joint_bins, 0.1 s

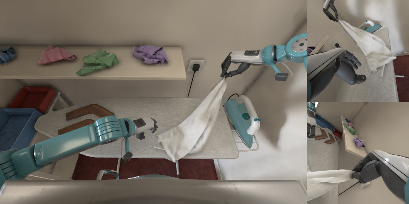R joints 48 58 -43 86 104 -58 -48, 511 -294 1195, 14 21 -97, 53 81 25, 0, tips 15 38 123, 21 49 125, 6 40 121. L joints 26 34 -66 120 21 -56 22, 320 24 1033, 7 -8 -99, -61 78 -11, 32, tips 15 -23 125, 21 -70 125, 4 -70 126. Torso joints 540. Base. Head 0 54. Camera 89 0 1587, 58 0 -81, 0 -100 0

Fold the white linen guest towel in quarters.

130 125 128 123 125 130 129 0 128 128 128 128 128 128 128 128 128 128 128 128 128 128 128 128 84 128 128 128 128 128 128 128 128 128 128 128 128 128 128 128
